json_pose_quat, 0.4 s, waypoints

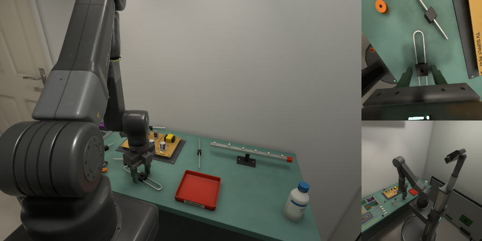R 371 34 13, 0 0 -100, 95 -32 0, 50. Base. Camera -127 -263 549, 84 26 -47, 30 -95 3
{"arm": {"position": [0.371, 0.034, 0.013], "rotation": [0.000, -0.812, -0.584, 0.000], "gripper": 0.050}, "base": [0.000, 0.000, 0.000]}

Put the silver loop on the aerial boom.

{"arm": {"rotation": [0.000, -0.812, -0.584, 0.001], "gripper": 0.000}}
